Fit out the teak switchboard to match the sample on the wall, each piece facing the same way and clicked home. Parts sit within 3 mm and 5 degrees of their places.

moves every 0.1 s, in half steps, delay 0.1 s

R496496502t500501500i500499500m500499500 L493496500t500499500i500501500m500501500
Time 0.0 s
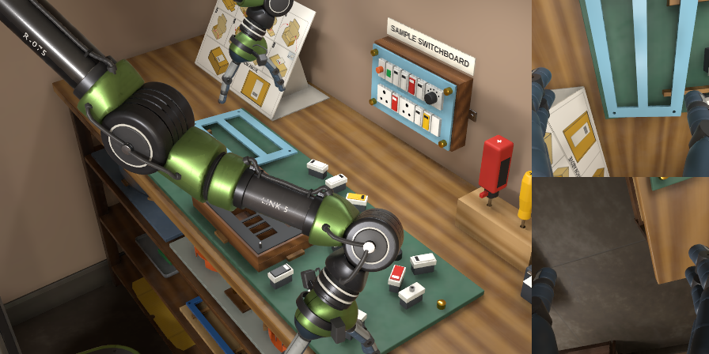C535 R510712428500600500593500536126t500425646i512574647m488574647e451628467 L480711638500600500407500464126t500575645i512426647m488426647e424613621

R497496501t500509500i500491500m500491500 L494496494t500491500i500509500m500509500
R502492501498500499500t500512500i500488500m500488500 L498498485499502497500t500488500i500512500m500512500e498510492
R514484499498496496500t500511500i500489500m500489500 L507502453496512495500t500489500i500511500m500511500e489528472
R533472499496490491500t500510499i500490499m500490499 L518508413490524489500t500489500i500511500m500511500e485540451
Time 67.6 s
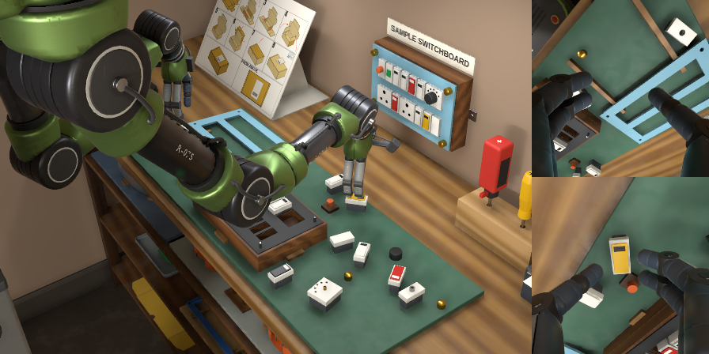C535 R536728561500600500471500404034t500474645i512525646m488525646e477664477 L441707613500600499524501597056t500537646i512464647m488464647e387682532

R498506499
R498516499
R498532499
R499540497501502498500
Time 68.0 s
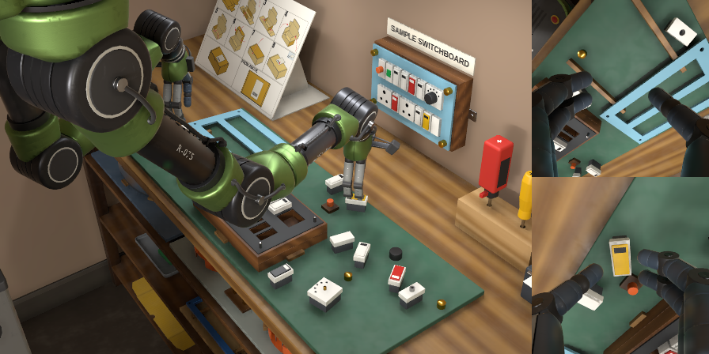C535 R536731561500600500471500404034t500474645i512525646m488525646e477664477 L441707613500600499524501597056t500537646i512464647m488464647e387682532

R499536497
R499522497t500504500i500496500m500496500
R499510497t500505500i500495500
Rm500496500
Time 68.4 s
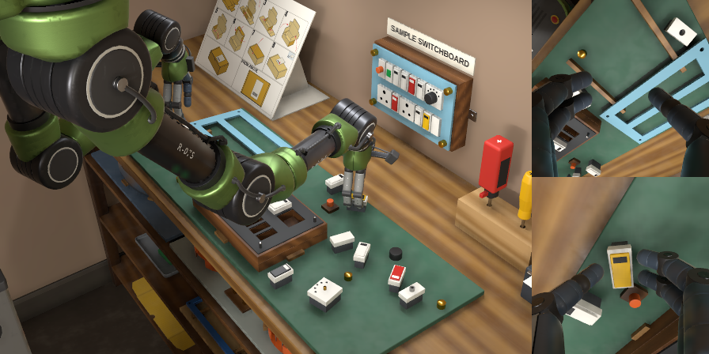C535 R536736561500600500470500405031t500476645i512524646m488524646e477663478 L441707613500600499524501597056t500537646i512464647m488464647e387682532

Rt500505500i500495500m500496500
Rt500505500i500495500m500496500
Rt500505500i500495500m500496500
Rt500502500i500498500m500495500
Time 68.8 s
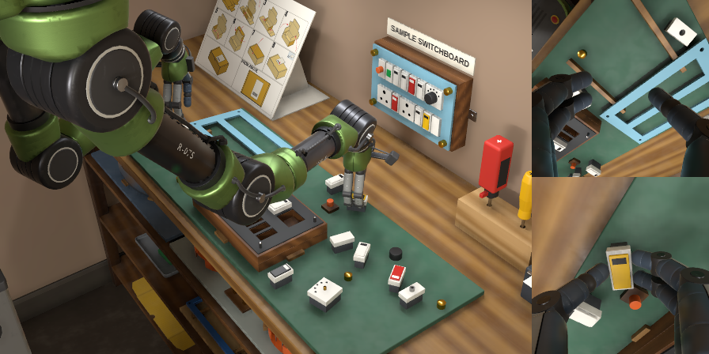C535 R536736561501600500470500405020t500481646i512518647m488519647e477663478 L441707613500600499524501597056t500537646i512464647m488464647e387682532

Rt500503499i500497499m500498499
R498500499t500510496i500492497m500493497
Rt500517493i500487495m500489496
Rt500518492i500486495m500487495
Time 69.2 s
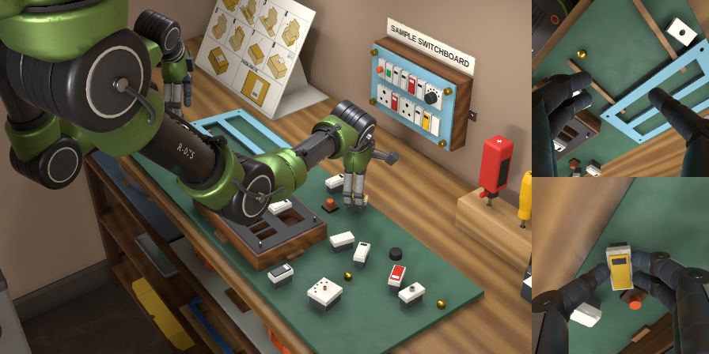C535 R536736561500600500470500405017t500483645i512517646m488518646e477663478 L441707613500600499524501597056t500537646i512464647m488464647e387682532

R499488497i500486495
R499474497m500487495
R491448492500496500500
R476420486500488500500
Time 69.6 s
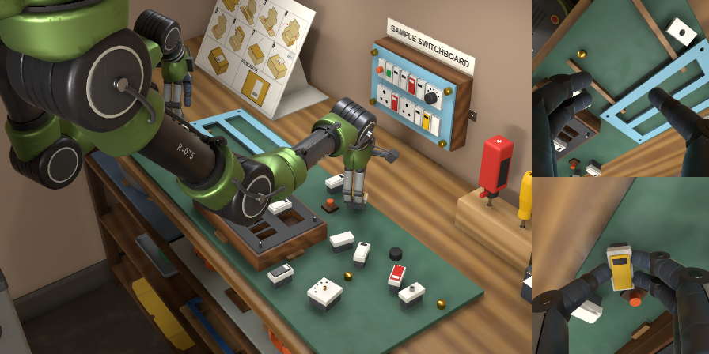C535 R536734561501600500470500405017t500484644i512517646m488518646e477663477 L441707613500600499524501597056t500537646i512464647m488464647e387682532

R445416471500474500500
R408434454500456500500
R377464437499442502500
R358484429499432502500
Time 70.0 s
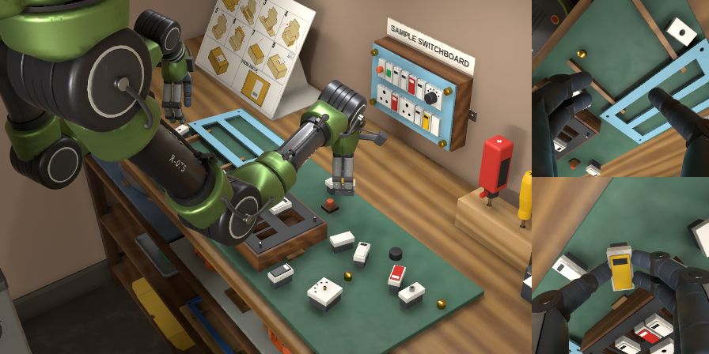C535 R524722555501600500490501401017t500484644i512517646m488518646e469671468 L441707613500600499524501597056t500537646i512464647m488464647e387682532

R352496427499428502500
R351500426499426502500
R354500428499428502500
R359500432499432502500
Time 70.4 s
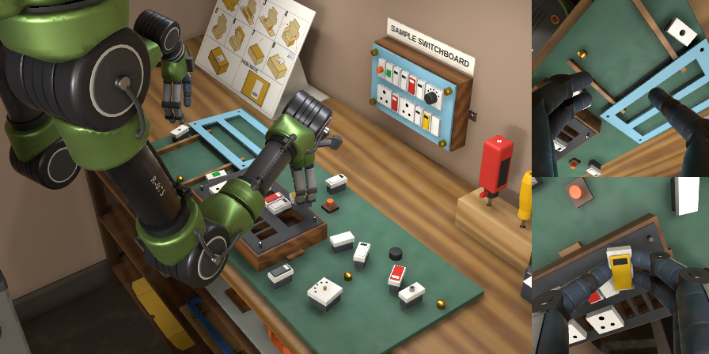C535 R503721545501600500525500403017t500484644i512517646m488518646e460677459 L441707613500600499524501597056t500537646i512464647m488464647e387682532

R384500444499444502500
R420500461499462502500
R457500479
hold
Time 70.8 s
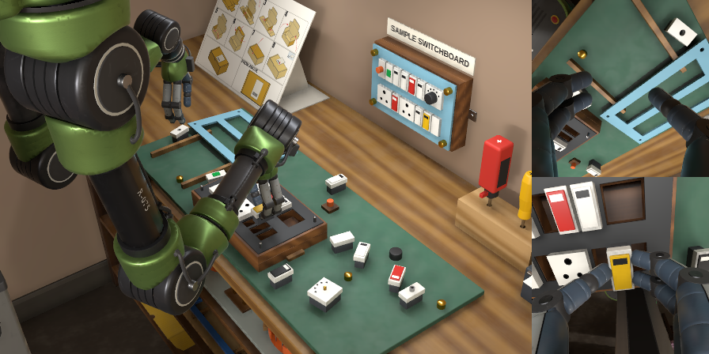C535 R485721537501600501552500415017t500484644i512517646m488518646e451680448 L441707613500600499524501597056t500537646i512464647m488464647e387682532

R493500496499496502500
hold
hold
hold
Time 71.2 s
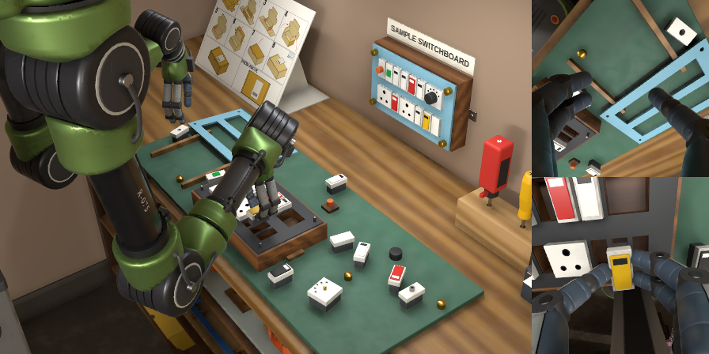C535 R484721536500600500555500416017t500484644i512517646m488518646e451681448 L441707613500600499524501597056t500537646i512464647m488464647e387682532

R499500497498502499500
R498504499497502498500
R498510499496502495500t500515494i500485494m500486495
R498516499496502495500
R498520499
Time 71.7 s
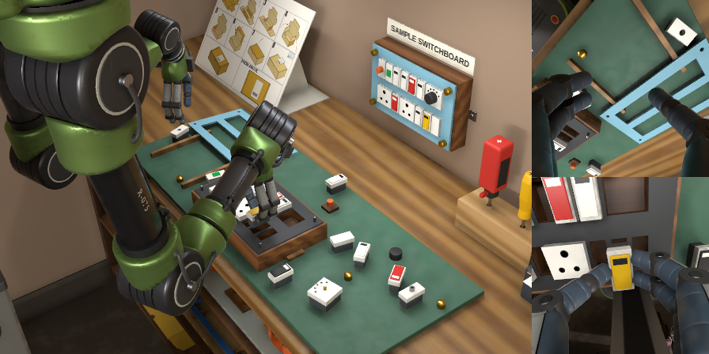C535 R484722536502600498554497416017t500484644i512517646m488518646e450681448 L441707613500600499524501597056t500537646i512464647m488464647e387682532

R498522499
R498518499
R499512497
hold
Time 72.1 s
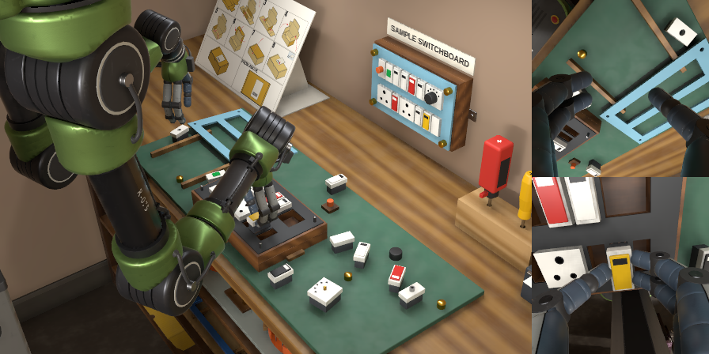C535 R484726536503600497553496415017t500484644i512517646m488518646e450681448 L441707613500600499524501597056t500537646i512464647m488464647e387682532

hold
hold
R498506499t500519492i500482493m500484494
R498512499t500525487i500477490m500478491
R498516499t500526486i500476489m500477490
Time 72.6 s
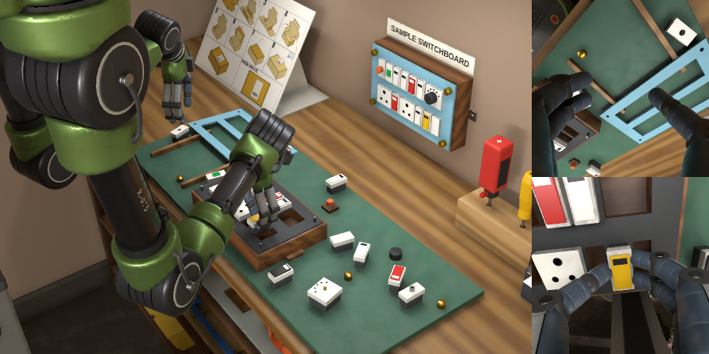C535 R484727536503600497553496415016t500484644i512517646m488518646e450681448 L441707613500600499524501597056t500537646i512464647m488464647e387682532

R499516497t500520491i500482493m500483493
R499516497t500506498i500493498m500494498
Rt500499500i500501500m500501500
R499506497t500497500i500502500m500502500
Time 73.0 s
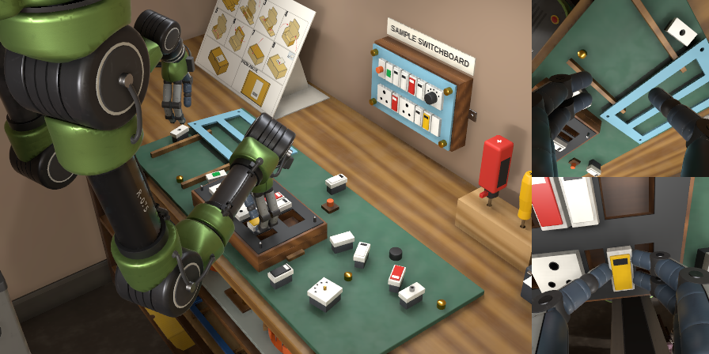C535 R484729536503600497553496415018t500483644i512518646m488519646e450681448 L441707613500600499524501597056t500537646i512464647m488464647e387682532

R498502496t500497500i500503500m500503500
R499486497t500496500i500504500m500504500
R500466496t500494501i500505500m500504500
R506462487502500501500
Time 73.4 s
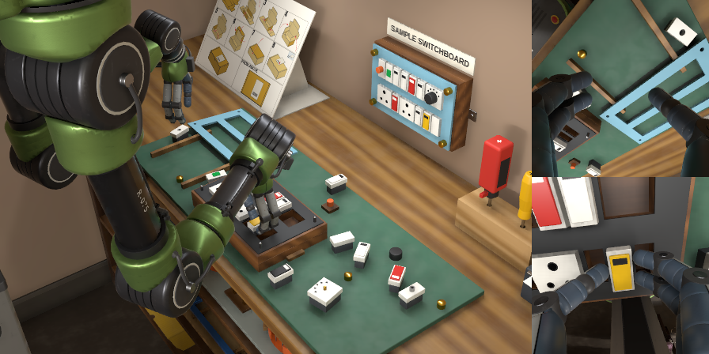C535 R484727536503600497553496415027t500478644i512522647m488523646e450681447 L441707613500600499524501597056t500537646i512464647m488464647e387682532

R513468475502500504500t500496501i500502500
R519482465504500505500
R522492464506500506500
R515508472
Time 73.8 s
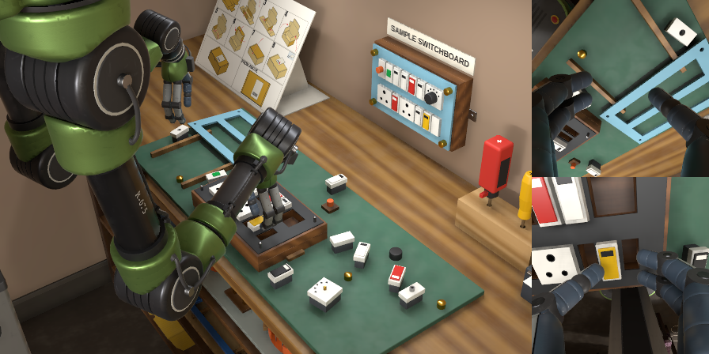C535 R486724532500600499553499415032t500475645i512524647m488524646e450681445 L441707613500600499524501597056t500537646i512464647m488464647e387682532

R508520484
R501528494
R499530497
R499530497t500498501
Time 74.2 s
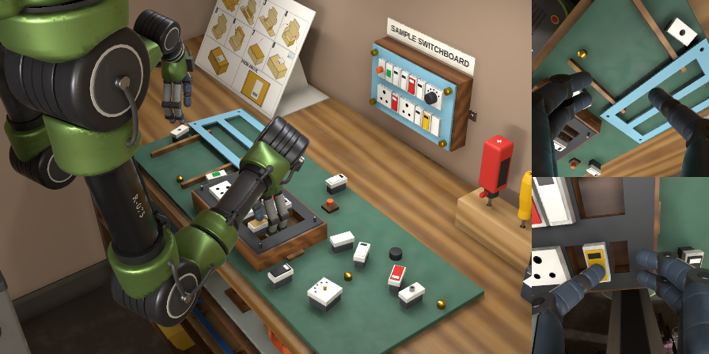C535 R487725530499600501553502415030t500476644i512524647m488524646e449681444 L441707613500600499524501597056t500537646i512464647m488464647e387682532

hold
Rt500497502
Rt500496502
hold
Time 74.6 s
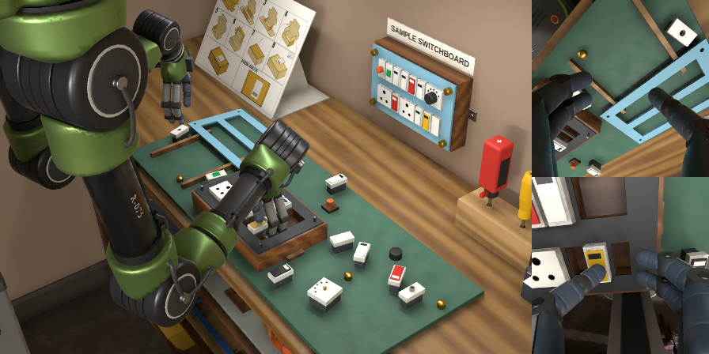C535 R487727531499600502554503416030t500477644i512524647m488524646e449681444 L440707613500600499524501597056t500537646i512464647m488464647e387682532

Rt500495503
R500508496 L500498504500494500500t500491500i500508500m500509500
R500492496t500494503 L497498512500484500500t500496500i500503500m500503500
R508472484495506497500t500494503 L490500532500460500500t500486497i500511498m500511498
R521446466497514498500 L483500555500432500500t500495500i500505500m500505500
